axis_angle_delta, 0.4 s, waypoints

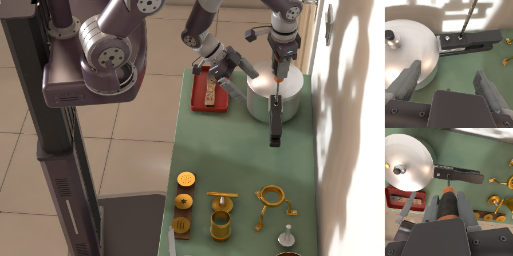R 510 -72 293, 0 -1 -100, 17 -98 1, 30. L 434 -13 176, 65 -35 -67, -47 -88 -1, 93. Base. Camera 185 -1315 1534, 4 65 -76, 100 -9 -2

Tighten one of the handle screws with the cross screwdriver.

right position: 0.1 0.1 -0.1; rotation: 0.01 0.00 -1.00 54.8; gripper: 2.1
left position: 0.0 0.0 0.0
base: 0.0 0.0 0.0
